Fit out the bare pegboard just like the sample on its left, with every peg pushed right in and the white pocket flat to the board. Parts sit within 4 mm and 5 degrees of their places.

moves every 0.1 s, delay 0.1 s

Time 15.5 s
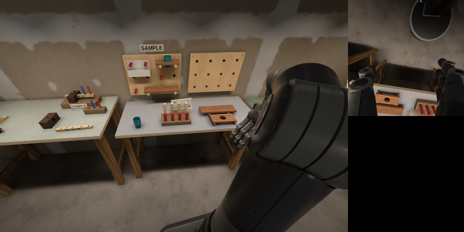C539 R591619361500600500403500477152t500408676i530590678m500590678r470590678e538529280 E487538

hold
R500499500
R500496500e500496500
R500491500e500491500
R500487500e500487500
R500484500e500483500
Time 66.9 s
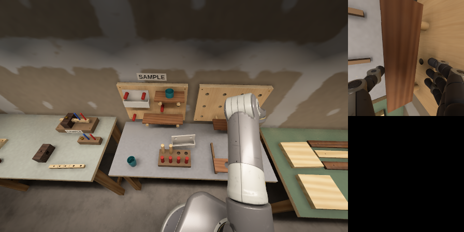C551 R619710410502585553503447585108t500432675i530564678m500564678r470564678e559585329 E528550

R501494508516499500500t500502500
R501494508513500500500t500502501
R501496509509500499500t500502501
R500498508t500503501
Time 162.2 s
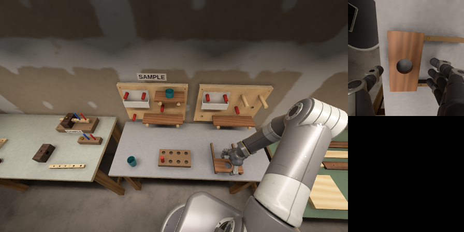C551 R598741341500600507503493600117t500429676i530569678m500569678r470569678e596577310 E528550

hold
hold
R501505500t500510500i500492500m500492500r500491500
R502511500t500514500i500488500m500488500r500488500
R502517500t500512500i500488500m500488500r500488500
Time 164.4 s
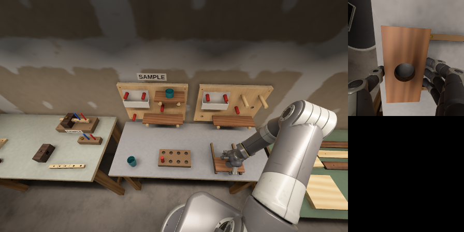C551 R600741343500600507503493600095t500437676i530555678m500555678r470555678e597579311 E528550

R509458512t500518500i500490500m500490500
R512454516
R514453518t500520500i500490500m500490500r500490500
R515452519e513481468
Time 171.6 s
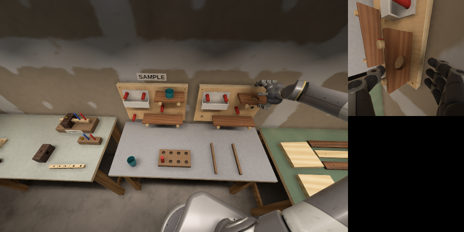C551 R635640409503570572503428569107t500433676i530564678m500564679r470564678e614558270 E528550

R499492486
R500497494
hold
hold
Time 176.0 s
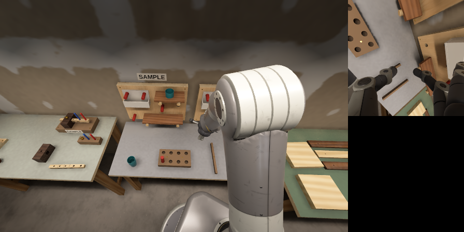C551 R542685373512589545545455577041t500466676i530622659m500529677r470623658e522541289 E528550

R454523484495506503500i500504496
R454522484494508504500i500503497
R455522484492510504500
R454522485491511505500
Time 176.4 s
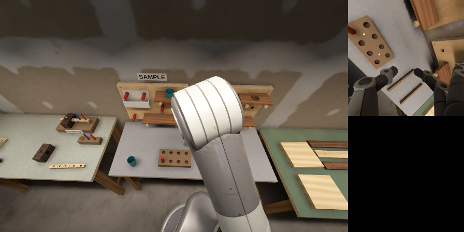C551 R518697364512593534558466574041t500466676i530621660m500531678r470623658e505548289 E528550

R454522485491512506500
R455523485490513507500i500503497
R455523485490513507500
R455522485490513506500
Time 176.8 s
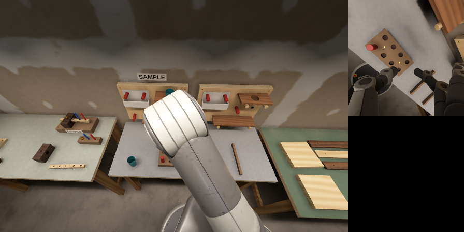C551 R500706358509598519573480566041t500466676i530620661m500531678r470623658e495557291 E528550

R456523485490513506500i500503497
R459523486491512507500
R466523489493510506500i500503497
R476523492495507504500i500503497
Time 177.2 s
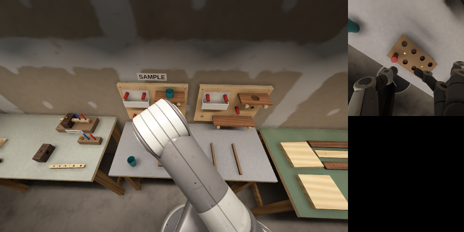C551 R481716351503600504585496552041t500466676i530619662m500531678r470623658e489566295 E528550

R487520495497504503500i500503497
R495514498i500503497
R500507500
R501502500500500500500i500505496
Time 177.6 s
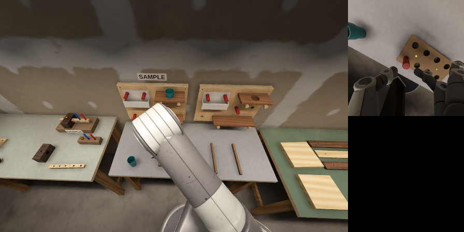C551 R476724349500600500588500547041t500466676i530616664m500531678r470623658e488571299 E528550

hold
Ri500506495
Ri500505496
Ri500505496
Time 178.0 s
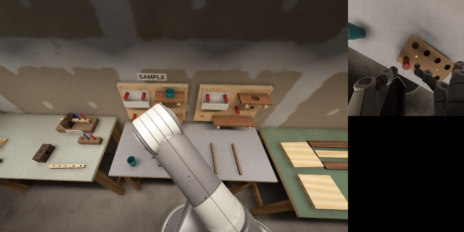C551 R476724349500600500588500547041t500466676i530621661m500531678r470623658e488571299 E528550

hold
hold
R500506499t500504500m500496500
R501513499
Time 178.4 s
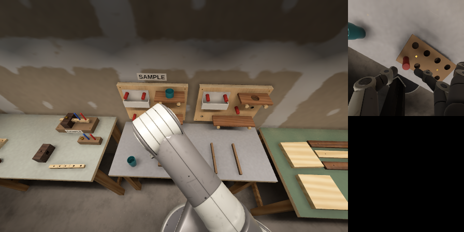C551 R476725349500600500588500547040t500467676i530623659m500530678r470623658e487572299 E528550

R501520500t500504500m500496500
R501524500t500504500m500496500
R501521500t500504500m500496500
R501515499t500504500m500496500
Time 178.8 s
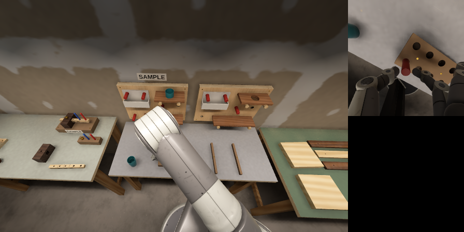C551 R476735349500600500588500547030t500472676i530623659m500525678r470623658e486579303 E528550

R501507499t500504500m500496500
R501502500t500504500m500496500
Rt500504500m500496500
Rt500499500m500499500
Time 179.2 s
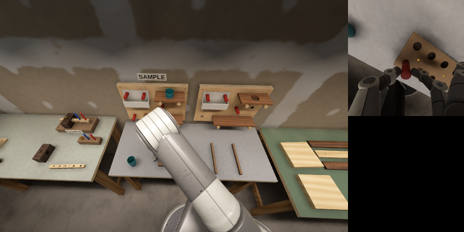C551 R476737349500600500588500547022t500476676i530623659m500522678r470623658e486580304 E528550

Rt500510497i500499500m500483494r500499500
Rt500521491i500496503m500467484r500496503
Rt500530486i500493505m500458476r500493506
Ri500494505r500494505
R500499500t500529486i500496503m500458476r500495504
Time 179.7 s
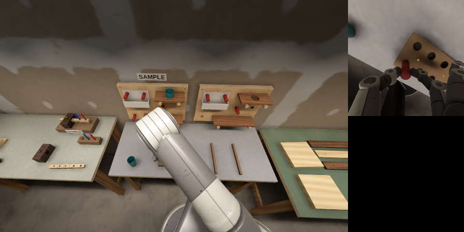C551 R477737349500600500588500547018t500478675i530613667m500519677r470615665e486580304 E528550

R500494500i500498501r500495503
R500487500i500498501r500496503
R500476500r500497502
R502468500r500495503
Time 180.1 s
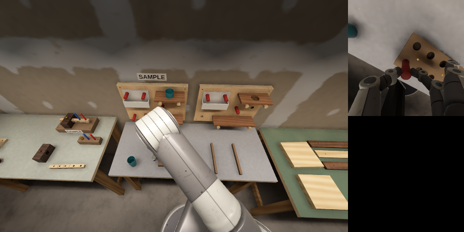C551 R477731349500600500588500547018t500478675i530604673m500519677r470609669e487576302 E528550

R508468504503499499500r500498501
R516474510506498498500i500504497r500498501
R526484517510497497500r500497502
R535494523514496495500
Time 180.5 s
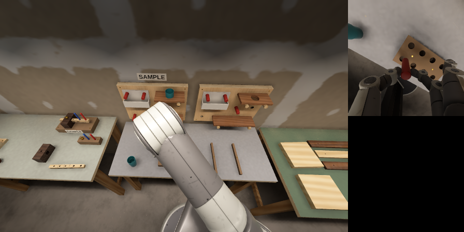C551 R481720353501600507587495549018t500478675i530603674m500519677r470606671e490566297 E528550

R540500525516496495500
R542502527517496495500
R544503528518496494500t500528487r500501499
R545504527518496494500
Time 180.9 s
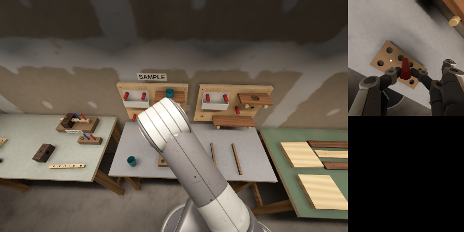C551 R499720365507595531583477551018t500478675i530602674m500519677r470603673e493566300 E528550

R544504527518495494500
R544504528518495495500r500498501e511516521
R543505527518496495500e509522522
R541505526518496495500r500496502e508526523
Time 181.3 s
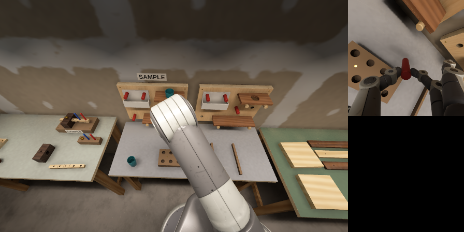C551 R519721378512582556577457547018t500478675i530602674m500519677r470603673e499573309 E528550

R538504524518496495500
R533504520518495494500
R526504516519495494500r500497501
R521504513519495495500
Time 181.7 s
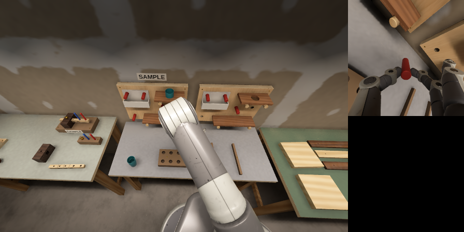C551 R536722389513561578568437537018t500478675i530602674m500519677r470599675e500587318 E528550

R520504512518496495500
R520504512518496495500r500497501
R519504511518495495500
R519504511518495494500e507553512
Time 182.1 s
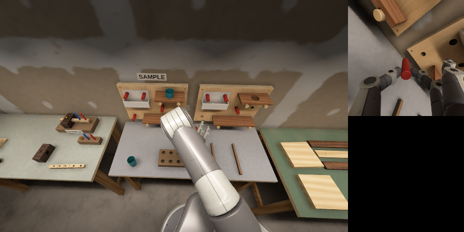C551 R544723395511537592561424523018t500478675i530602674m500519677r470595676e502605324 E528550

R520504512519495494500
R519504512518495495500
R519504513517496496500
R517504514516496496500
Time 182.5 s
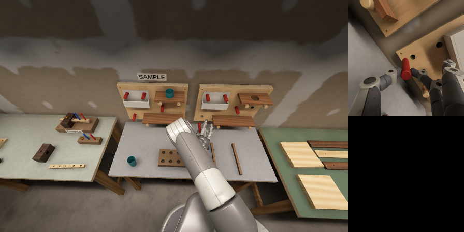C551 R552724401506511599553416506018t500478675i530602674m500519677r470595676e508627329 E528550

R513503517512497497500e514534502
R509502518507498498500e511523501
R504500515504499499500
R501500511
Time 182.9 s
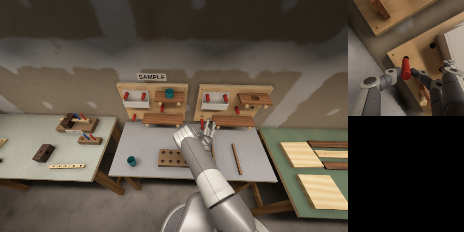C551 R556725408503498600550414497018t500478675i530602674m500519677r470595676e513637329 E528550

R500500506
hold
hold
hold
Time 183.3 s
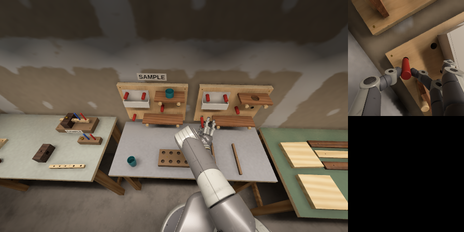C551 R556725410503498600550414496018t500478675i530602674m500519677r470595676e514637329 E528550

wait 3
R501499501
R501499503
R501500504
R501500505
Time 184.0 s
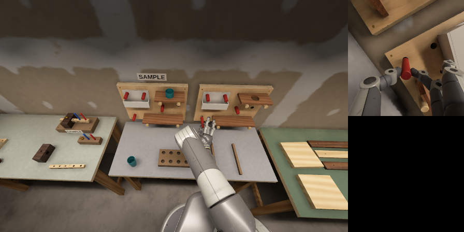C551 R557724411503497600550414496018t500478675i530602674m500519677r470595676e514637330 E528550

R501499505
R500499505
R500500505
R501500504
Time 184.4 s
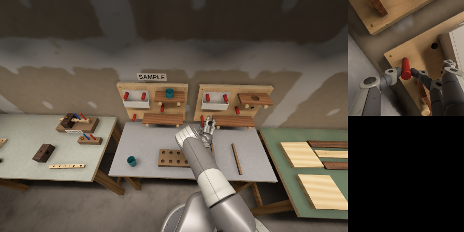C551 R557724413503497600550414496018t500478675i530602674m500519677r470595676e514637330 E528550

R501500504
R500500505
R500500505
R500500505
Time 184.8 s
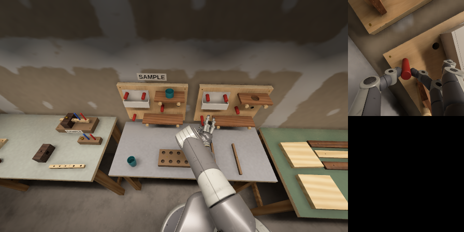C551 R557724415503497600550414496018t500478675i530602674m500519677r470595676e515638330 E528550

R500500503
hold
hold
R500500503t500522491i500505497m500466483
